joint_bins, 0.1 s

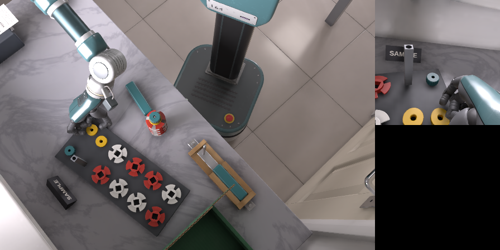R joints 101 65 -124 130 -149 72 -41, 501 -221 15, 32 27 -91, 67 -74 1, 23, tips 17 20 106, 17 74 108, 6 43 75, -10 40 66, -21 39 60. Torso joints 635. Camera 609 119 981, -23 -11 -97, -40 92 -1

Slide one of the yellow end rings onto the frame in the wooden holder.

128 128 128 128 127 128 128 63 128 128 128 128 128 128 128 128 128 128 128 128 128 128 128 128
